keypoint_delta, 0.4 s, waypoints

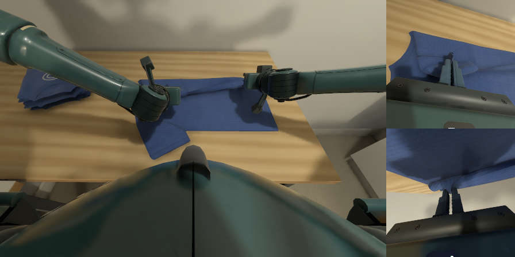R 217 340 471, 0 54 84, -100 0 0, 7. L -92 337 400, 1 55 84, 100 0 -1, 3. Base. Head 0 54. Camera 380, 0 81 58, 100 0 0

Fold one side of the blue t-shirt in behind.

R500483537505533474496533474 L500491543496517487505517487 B500500500
